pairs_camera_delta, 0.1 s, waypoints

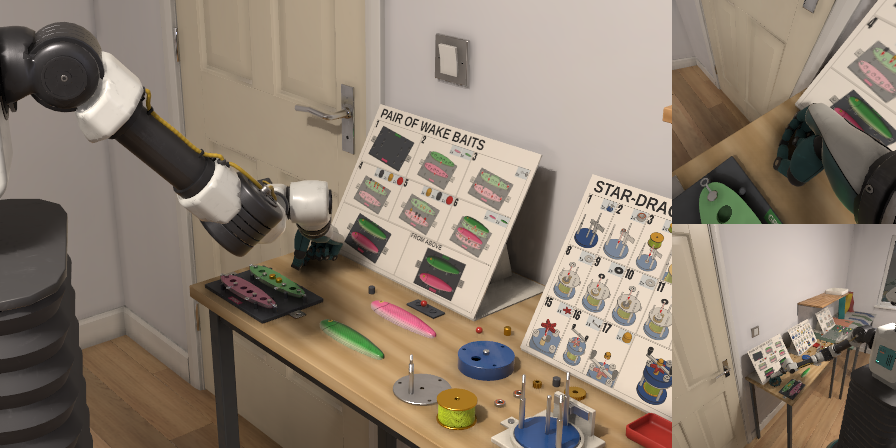R -63 81 2034, -27 83 49, 44 -35 83, 1, tips 18 34 105, 19 57 107, 6 43 72, -10 40 64, -21 39 57. Base. Camera 837, -2 -93 -38

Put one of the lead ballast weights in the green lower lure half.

position x=-1 y=+0 z=+0 rotation rx=+0.0 ry=+0.5 rz=+0.2 grip=-1 thumb thumb_x=+0 thumb_y=+5 thumb_z=-2 index index_x=+1 index_y=-5 index_z=-3 middle middle_x=+0 middle_y=+0 middle_z=-3 ring ring_x=+0 ring_y=+0 ring_z=-3 little little_x=+1 little_y=+0 little_z=-2 | base forward=+0 left=+0 turn_left=+0.0
